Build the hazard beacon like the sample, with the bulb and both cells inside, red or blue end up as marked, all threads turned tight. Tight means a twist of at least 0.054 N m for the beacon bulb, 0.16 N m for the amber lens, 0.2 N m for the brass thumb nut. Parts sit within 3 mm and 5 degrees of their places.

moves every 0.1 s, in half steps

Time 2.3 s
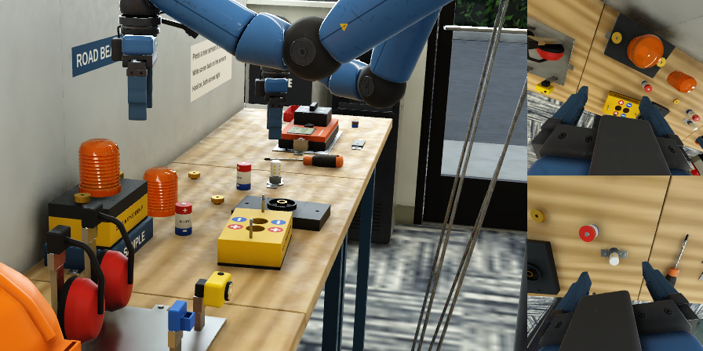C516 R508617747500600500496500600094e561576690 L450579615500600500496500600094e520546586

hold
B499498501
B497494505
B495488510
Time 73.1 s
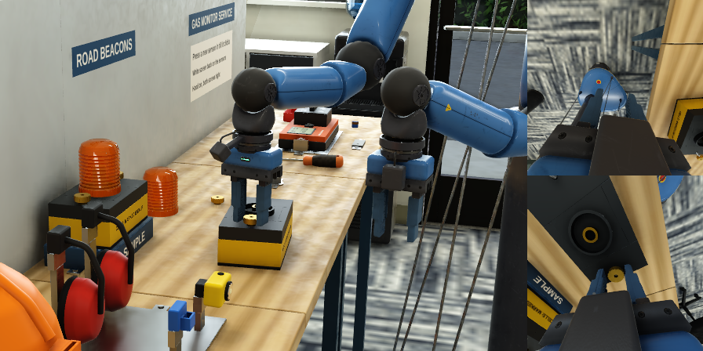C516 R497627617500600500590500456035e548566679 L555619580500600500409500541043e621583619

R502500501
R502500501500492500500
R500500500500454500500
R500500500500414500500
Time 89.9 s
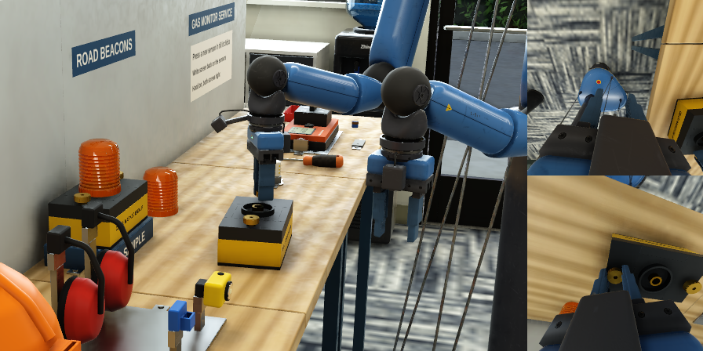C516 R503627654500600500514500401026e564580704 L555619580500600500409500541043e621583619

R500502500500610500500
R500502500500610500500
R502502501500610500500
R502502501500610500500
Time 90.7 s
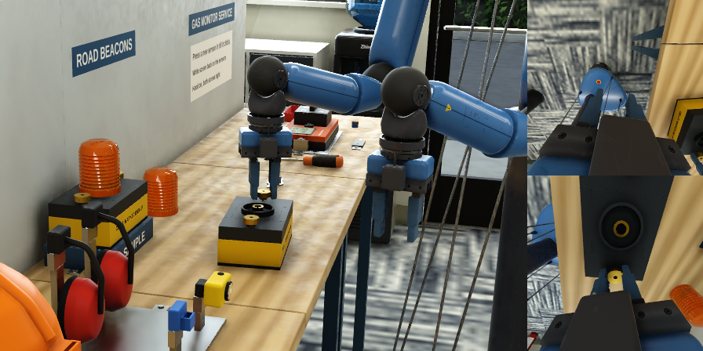C516 R503627654500600500400500495026e564580704 L555619580500600500409500541043e621583619

R502502501500610500500
R502502501500610500500
R502502501500610500500
R502502501500610500500
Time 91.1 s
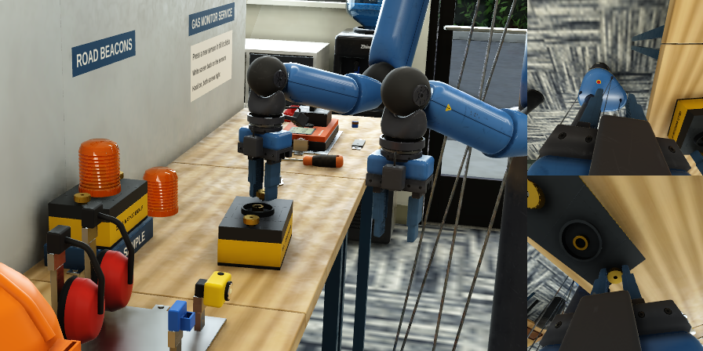C516 R503627654500600500422500563026e564580704 L555619580500600500409500541043e621583619

R502502501500612500500
R502502501500612500500
R502502501500610500500
R502502501500610500500
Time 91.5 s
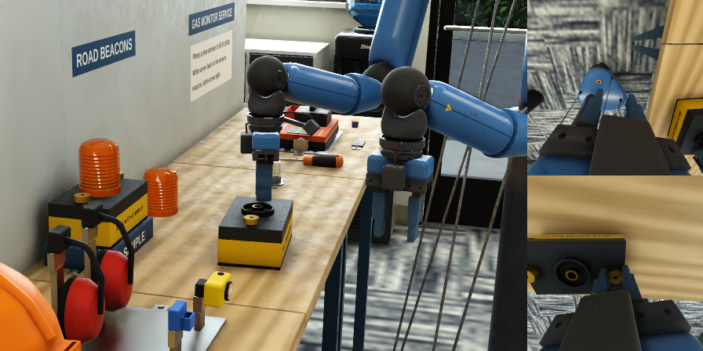C516 R503627654500600500505500600026e564580704 L555619580500600500409500541043e621583619

R502502501500610500500
R502502501500610500500
R502502501500610500500
R502502501500612500500
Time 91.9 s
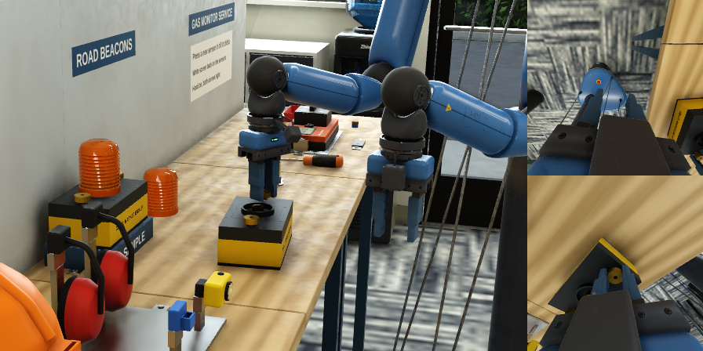C516 R503627654500600500577500563026e564580704 L555619580500600500409500541043e621583619

R500502500500612500500
R500502500500610500500
R500502500500610500500
R500502500500610500500
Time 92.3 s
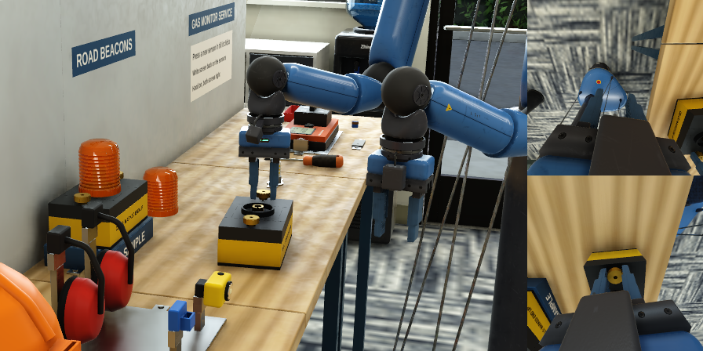C516 R503627654500600500600500495026e564580704 L555619580500600500409500541043e621583619

R500504500500602500510
R500502500500564500509
R500502500500524500500
R500502500
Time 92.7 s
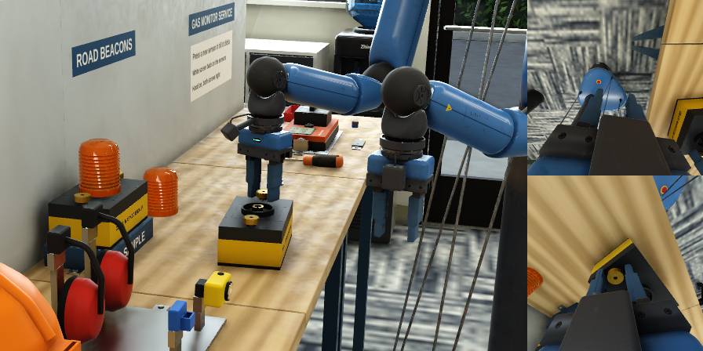C516 R503627654500600500580500440036e564580704 L555619580500600500409500541043e621583619

R500500500500494500500
R500498500500456500500
R500498500500418500500
R502498501500402500500
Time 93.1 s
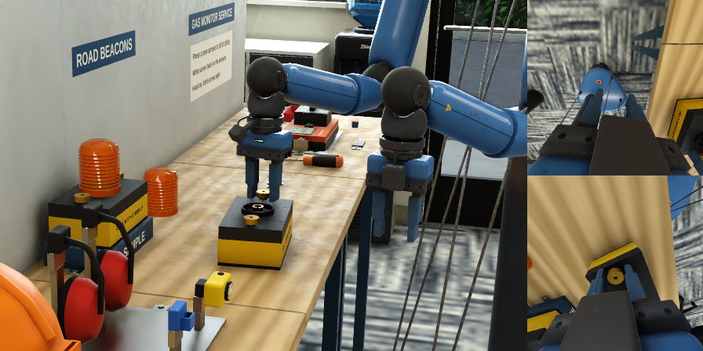C516 R503627654500600500595500468035e564580704 L555619580500600500409500541043e621583619

R502500501500398500500
R500500500500398500500
R500498500500400500500
R500498500500400500500
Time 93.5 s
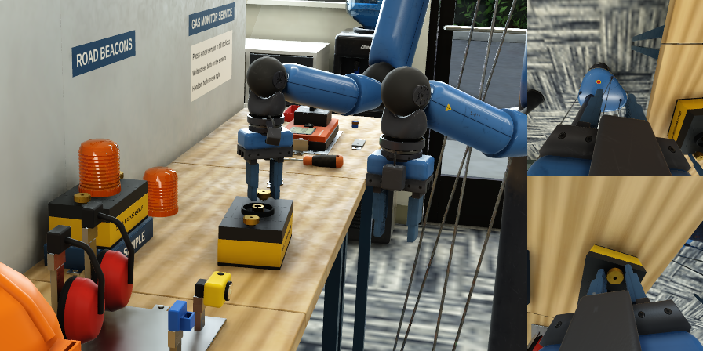C516 R503627654500600500594500535035e564580704 L555619580500600500409500541043e621583619

R500500500500398500500
R500500500500398500500
R500498500500398500500
R500498500500398500500
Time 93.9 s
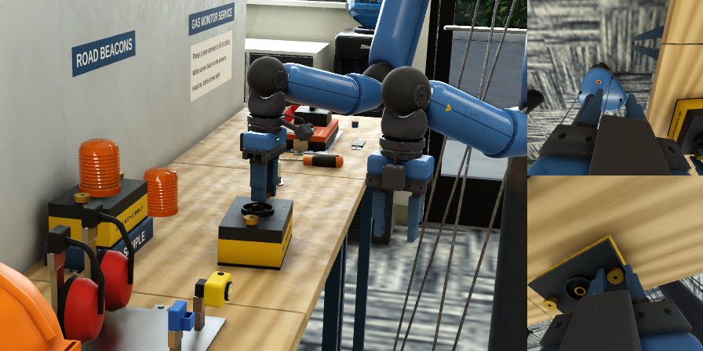C516 R503627654500600500533500594035e564580704 L555619580500600500409500541043e621583619

R500500500500398500500
R500500500500400500500
R502498501500398500500
R502498501500398500500
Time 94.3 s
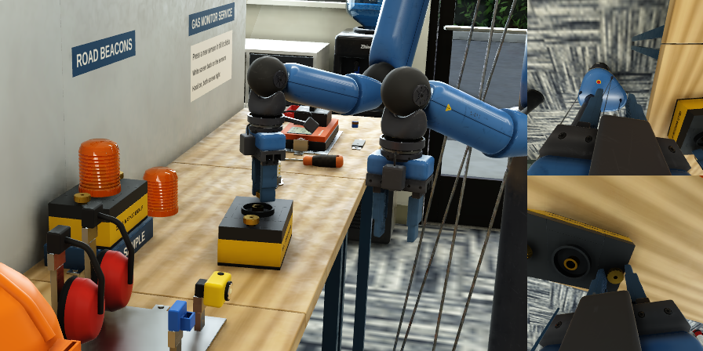C516 R503627654500600500457500590035e564580704 L555619580500600500409500541043e621583619

R500500500500398500500
R500500500500400500500
R500498500500400500500
R500498500500398500500
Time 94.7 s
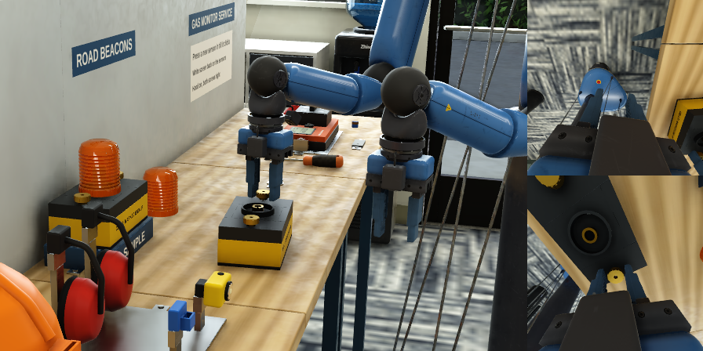C516 R503627654500600500406500535035e564580705 L555619580500600500409500541043e621583619

R500500500500398500500
R500500500500398500500
R500498500500398500500
R500498500500398500500
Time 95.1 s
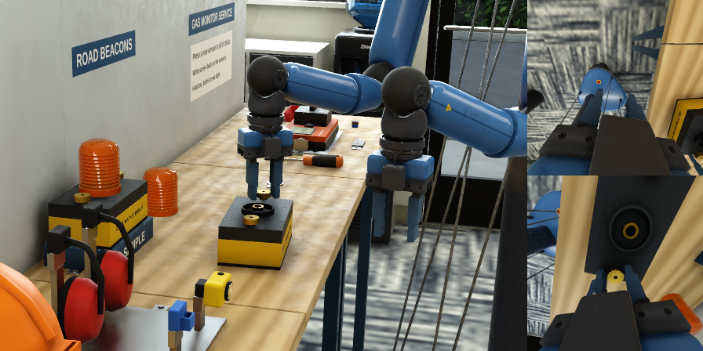C516 R503627654500600500405500468035e564580704 L555619580500600500409500541043e621583619

R500500500500400500500
R500500500500400500500
R500498500499406502500
R501498503499440502500
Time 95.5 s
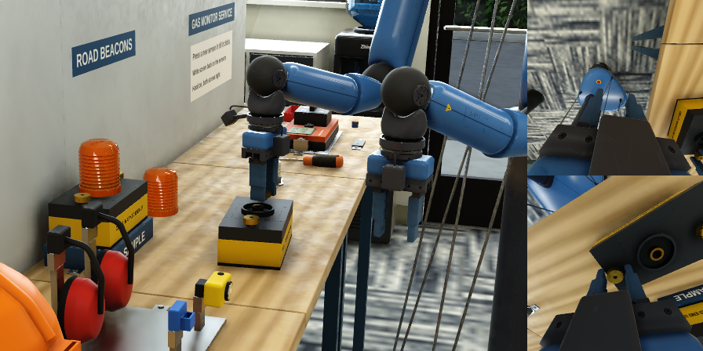C516 R503627654500600500461500408035e564580704 L555619580500600500409500541043e621583619

hold
R500500500
R500500500500500500465
hold
R500500500
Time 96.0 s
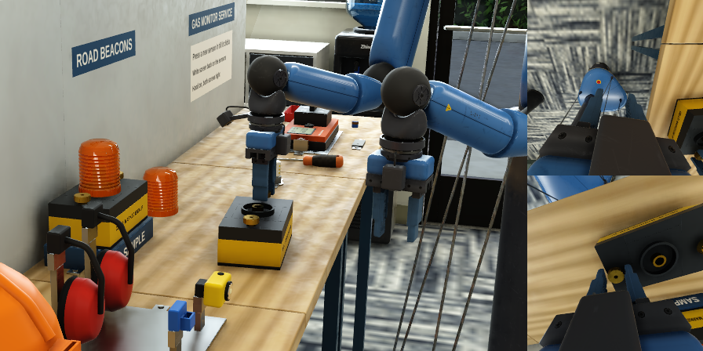C516 R503627654500600500471500404035e564580705 L555619580500600500409500541043e621583619

hold
hold
hold
hold
hold
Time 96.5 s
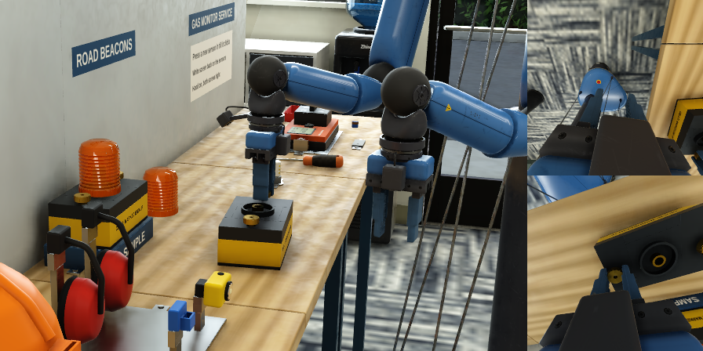C516 R503627654500600500470499404026e564580705 L555619580500600500409500541043e621583619

R500500500500544500500
R500500500500588500500
R502500501501600498500
R502500501501600498500
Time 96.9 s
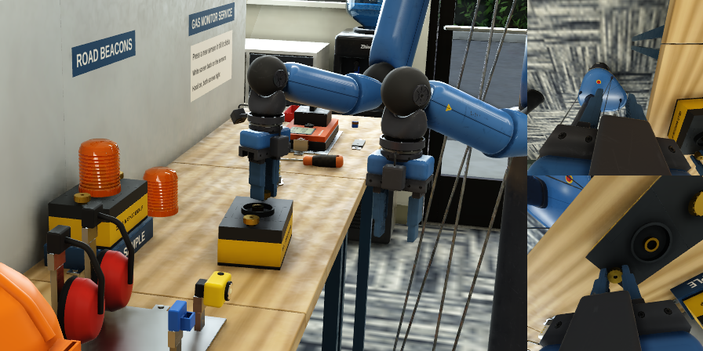C516 R503627654500600500434500425026e564580704 L555619580500600500409500541043e621583619

R502500501500602500500
R502500501500602500500
R502500501501602498500
R502500501501602498500
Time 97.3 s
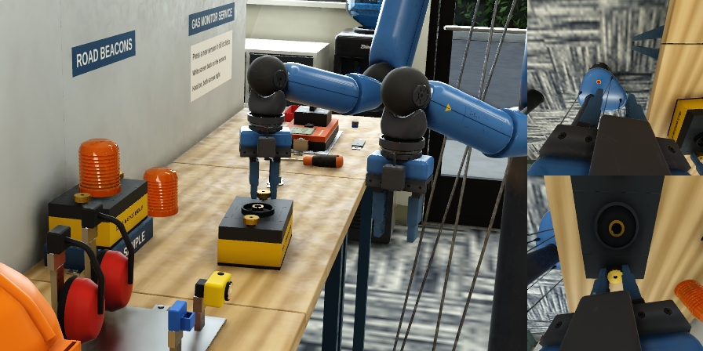C516 R503627654500600500400500503026e564580704 L555619580500600500409500541043e621583619

R502500501500602500500
R502500501500602500500
R502500501500602500500
R502500501500602500500
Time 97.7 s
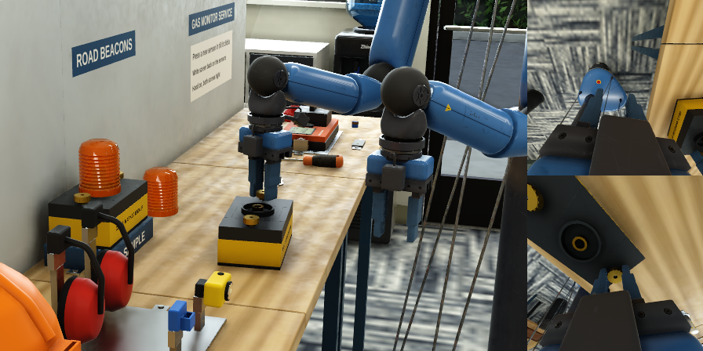C516 R503627654500600500424500565026e564580704 L555619580500600500409500541043e621583619

R502500501498602499500
R502500501500602500500
R502500501500600500500
R502500501498600499500
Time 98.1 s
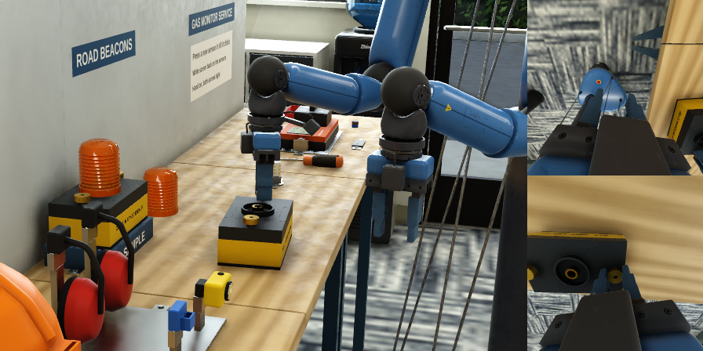C516 R503627654500600500501500600026e564580705 L555619580500600500409500541043e621583619

R502500501500602500500
R502500501500602500500
R502500501498602499500
R502500501498602499500
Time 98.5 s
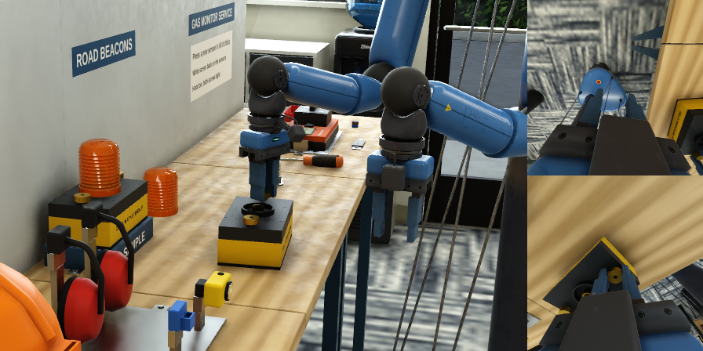C516 R503627654500600500571500570026e564580705 L555619580500600500409500541043e621583619

R500500500500602500500
R500500500500602500500
R500500500500602500500
R500500500500602500500
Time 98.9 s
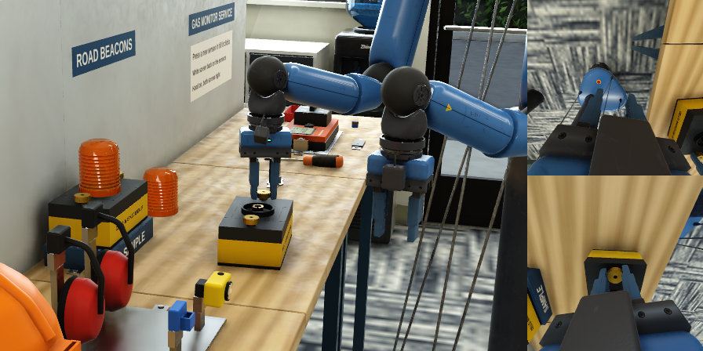C516 R503627654500600500600500500026e564580704 L555619580500600500409500541043e621583619

R500500500500602500500
R500500500500594500510
R500500500500558500509
R500500500500520500500
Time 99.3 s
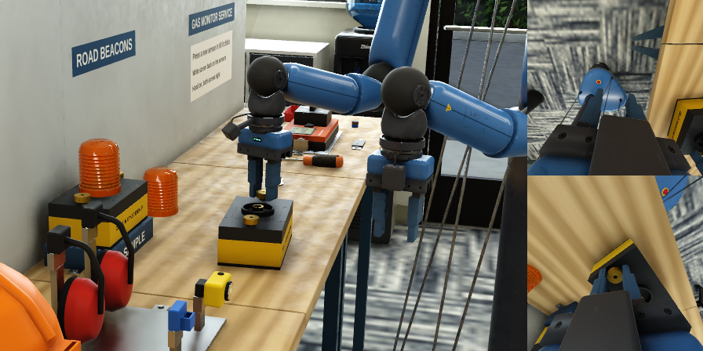C516 R503627654500600500580500441034e564580704 L555619580500600500409500541043e621583619

hold
R500498500500492500500
R500498500500456500500
R500498500500418500500
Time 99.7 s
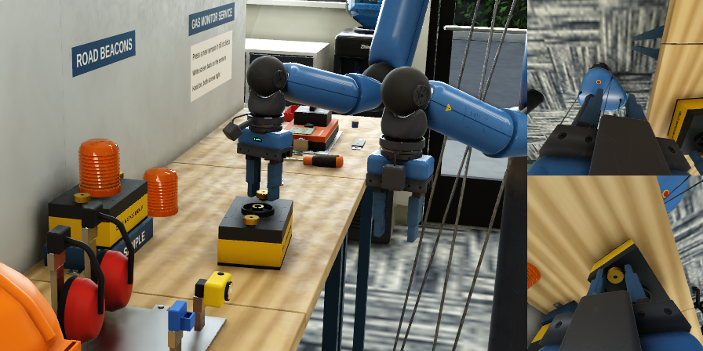C516 R503627654500600500587500452035e564580704 L555619580500600500409500541043e621583619

R500500500500402500500
R502500501500398500500
R502500501500398500500
R500500500500398500500
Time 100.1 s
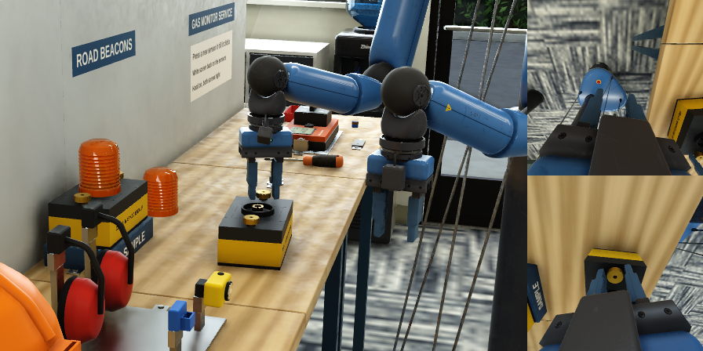C516 R503627654500600500599500516035e564580704 L555619580500600500409500541043e621583619

R500500500500398500500
R500498500500400500500
R500498500500400500500
R500500500500398500500
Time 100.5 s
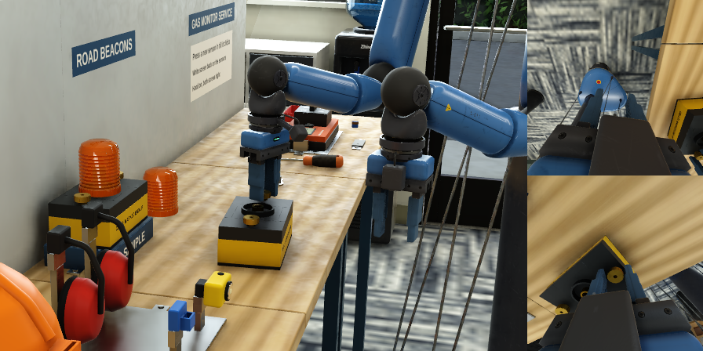C516 R503627654500600500551500586035e564580704 L555619580500600500409500541043e621583619

R500500500500398500500
R502500501500398500500
R500500500500398500500
R500500500500398500500
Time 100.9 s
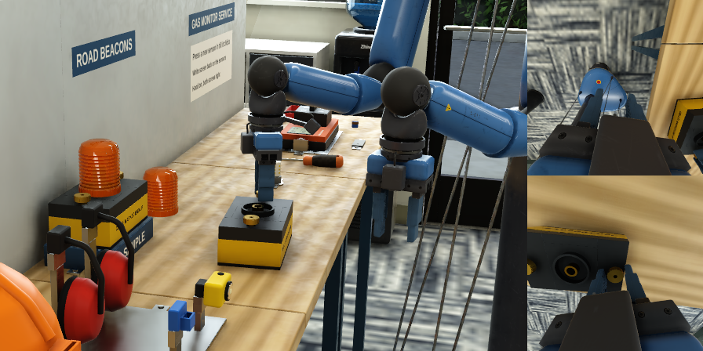C516 R503627654500600500476500597035e564580705 L555619580500600500409500541043e621583619

R500500500500398500500
R500500500500398500500
R500498500502400501500
R500498500502400501500
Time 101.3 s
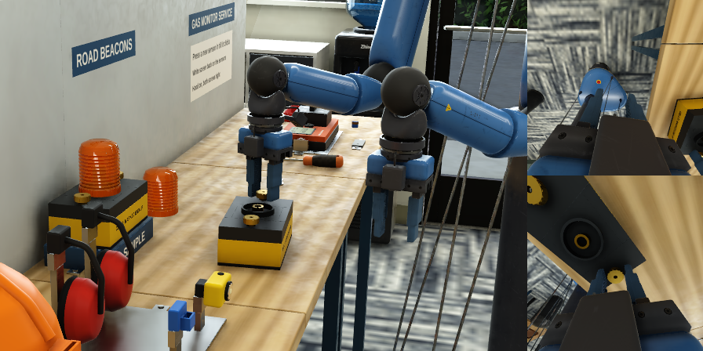C516 R503627654500600500420500560035e564580704 L555619580500600500409500541043e621583619

R500500500500398500500
R500500500500398500500
R502500501500398500500
R502500501500398500500
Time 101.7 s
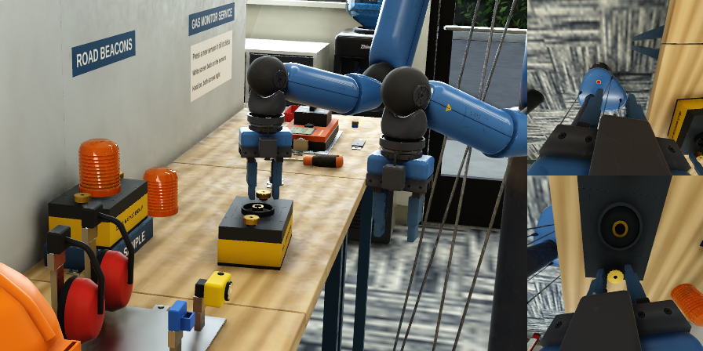C516 R503627654500600500403500477035e564580704 L555619580500600500409500541043e621583619

R500500500500400500500
R500498500500400500500
R500498500500398500500
R500500500500404500500
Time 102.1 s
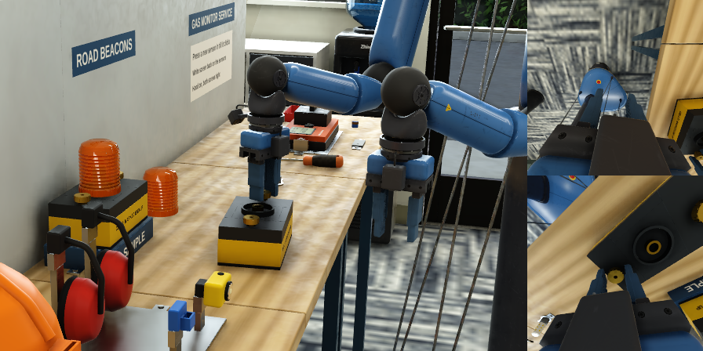C516 R503627654500600500447500415035e564580704 L555619580500600500409500541043e621583619

R500500500500442500500
hold
R500498500500498500500
R500500500500500500465
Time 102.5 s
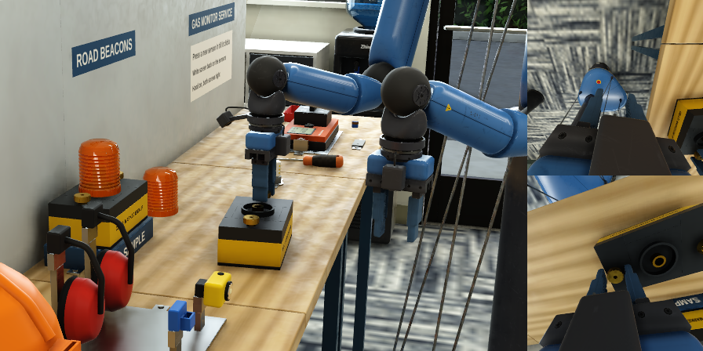C516 R503627654500600500470500405035e564580704 L555619580500600500409500541043e621583619

hold
hold
hold
hold
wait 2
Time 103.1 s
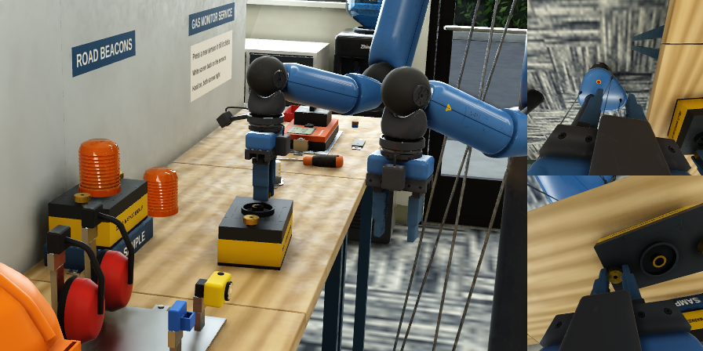C516 R503627654500600500470500405025e564580704 L555619580500600500409500541043e621583619

R500500500500544500500
R500500500500586500500
R500500500500600500500
R500500500500602500500
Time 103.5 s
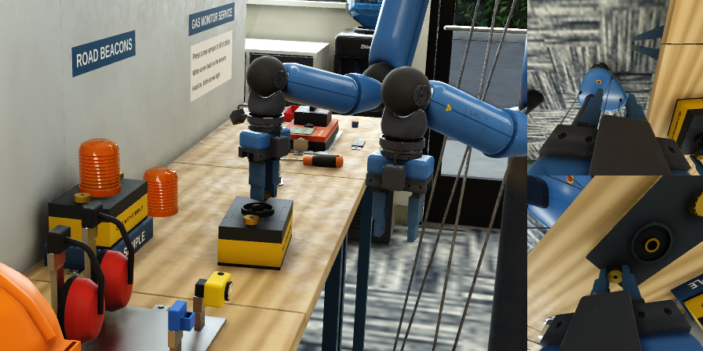C516 R503627654500600500427500432025e564580704 L555619580500600500409500541043e621583619

R500500500500602500500
R502500501500600500500
R502500501500600500500
R502500501500602500500
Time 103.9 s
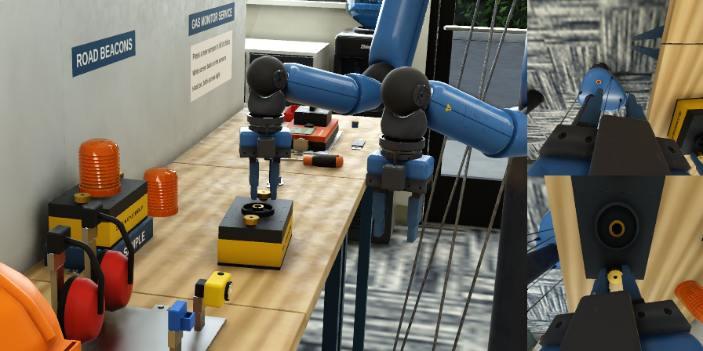C516 R503627654500600500400500502025e564580704 L555619580500600500409500541043e621583619

R502500501500602500500
R502500501500602500500
R502500501500602500500
R502500501500602500500
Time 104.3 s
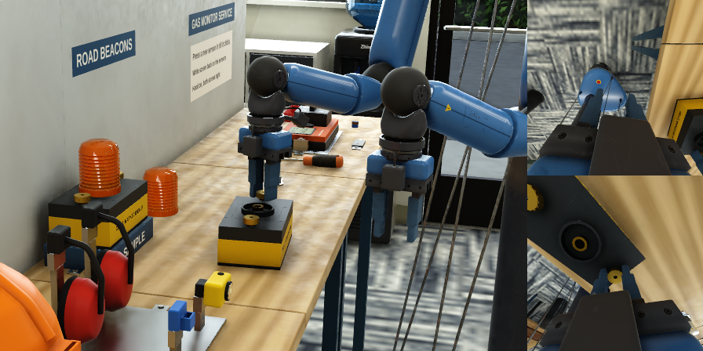C516 R503627654500600500431500572025e564580705 L555619580500600500409500541043e621583619

R502500501500602500500
R502500501500602500500
R502500501500602500500
R502500501500602500500
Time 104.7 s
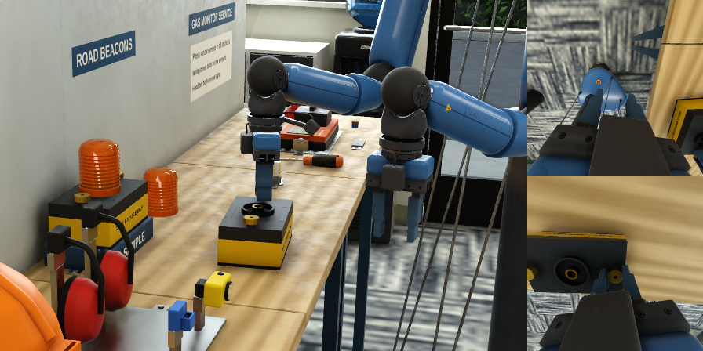C516 R503627654500600500501500600025e564580705 L555619580500600500409500541043e621583619

R502500501501602498500
R502500501501602498500
R502500501500602500500
R502500501500600500500
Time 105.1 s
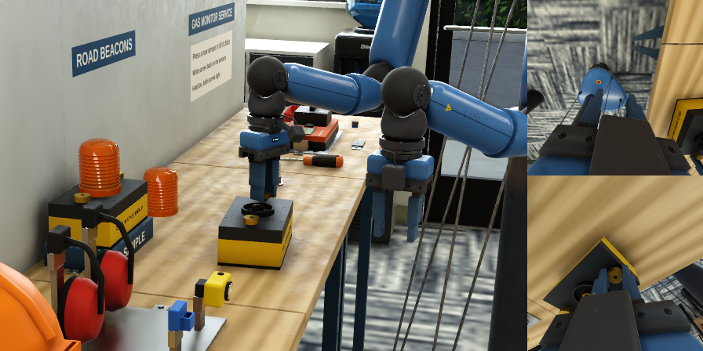C516 R503627654500600500564500577025e564580705 L555619580500600500409500541043e621583619

R502500501500602500500
R502500501500602500500
R502500501500602500500
R500500500500602500500
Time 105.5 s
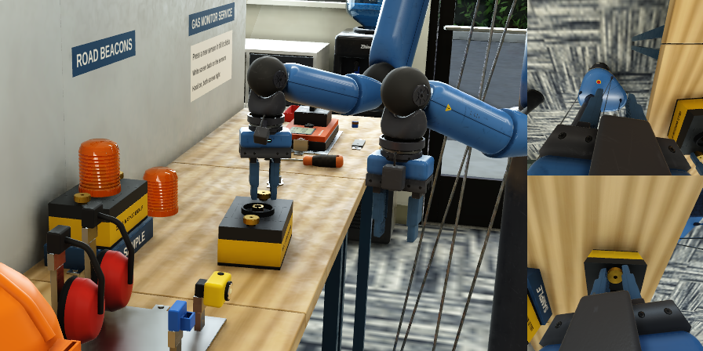C516 R503627654500600500600500500025e564580705 L555619580500600500409500541043e621583619

R500500500500602500500
R500500500500594500510
R500500500500558500509
R500498500500520500500
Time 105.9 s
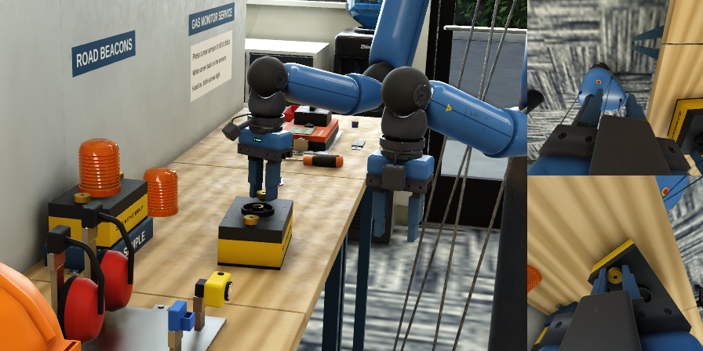C516 R503627654500600500581500441031e564580704 L555619580500600500409500541043e621583619

hold
R500500500500492500500
R500500500500456500500
R500500500500418500500
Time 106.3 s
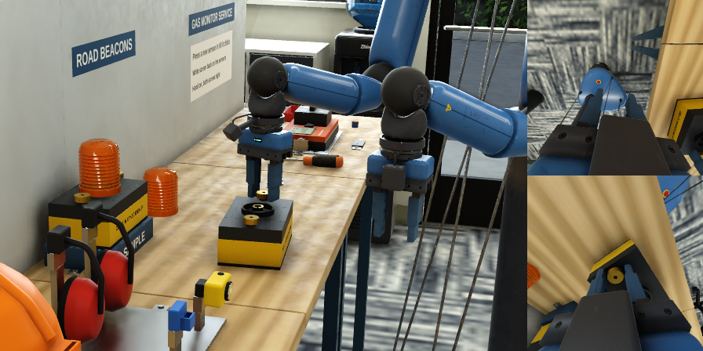C516 R503627654500600500584500445034e564580704 L555619580500600500409500541043e621583619

R500498500500402500500
R500498500500400500500
R500500500500398500500
R502500501500398500500
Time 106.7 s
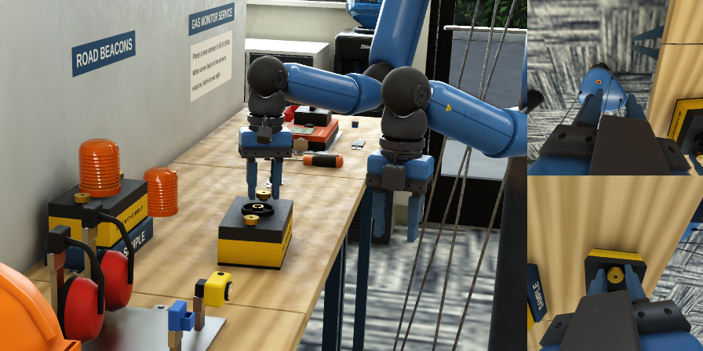C516 R503627654500600500597500526034e564580704 L555619580500600500409500541043e621583619

R502500501500398500500
R500500500500398500500
R500500500500400500500
R500498500500400500500
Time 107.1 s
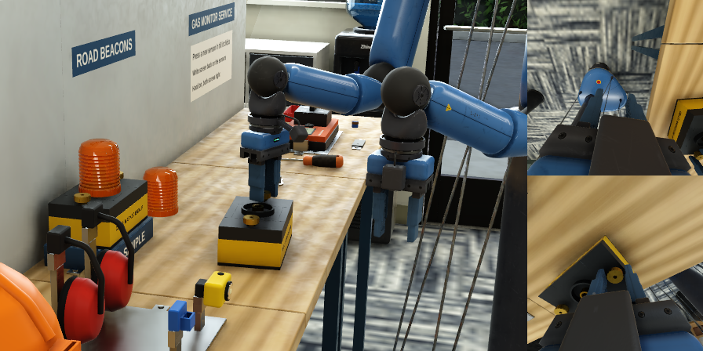C516 R503627654500600500551500586034e564580705 L555619580500600500409500541043e621583619

R500498500500398500500
R500500500500398500500
R500500500500398500500
R500500500500398500500
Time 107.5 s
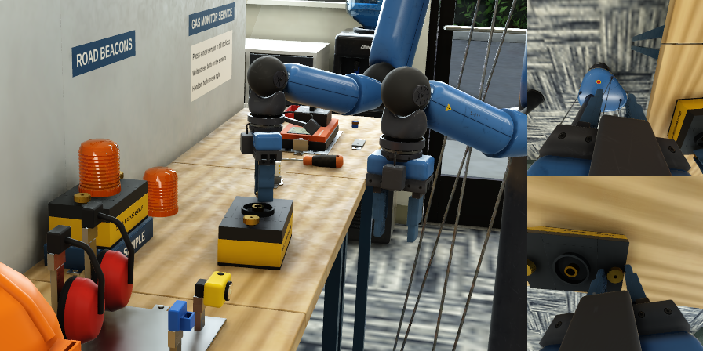C516 R503627654500600500476500597034e564580705 L555619580500600500409500541043e621583619

R500500500500398500500
R500500500502400501500
R500498500502400501500
R500498500500398500500
